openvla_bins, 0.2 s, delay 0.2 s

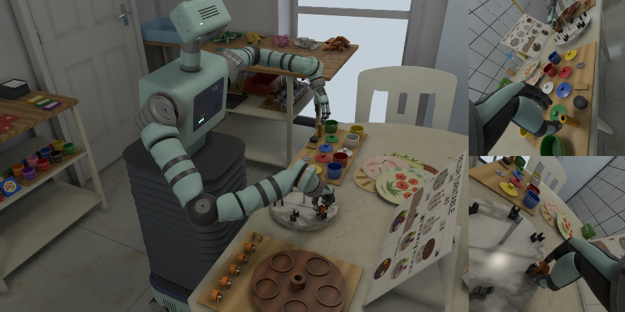R 275 165 1264, 7 84 53, 85 -33 41, 12, tips 13 22 104, 13 55 106, 6 38 53. L 359 -169 1681, 7 84 53, -39 -47 79, 32, tips 13 -18 104, 20 -62 105, 5 -62 105. Base. Camera 1637, -7 -84 -53

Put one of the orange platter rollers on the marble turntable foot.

128 131 130 128 128 128 0 128 128 128 128 128 128 128 128 128 128 128 128 128 128 128 101 128 128 128 128 128 128 128 128 128 128 128 128
